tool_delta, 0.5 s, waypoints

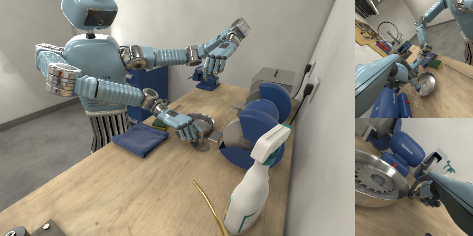R 66 432 531, 24 96 -17, 78 -29 -56, 0, tips 21 92 122, 27 109 128, 7 67 83, -9 63 72, -21 60 62. L 153 237 741, 0 100 0, 69 0 72, 12, tips 17 -63 127, 16 -114 128, 7 -70 82, -10 -63 72, -21 -61 62. Camera 447, 1 52 85, 100 -3 0

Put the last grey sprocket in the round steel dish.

R501504486500500500500t501507496i498488497m500500500r500500500l501500500 L500500500500500500498t499498500i500500500m500501500r500500500l501500499
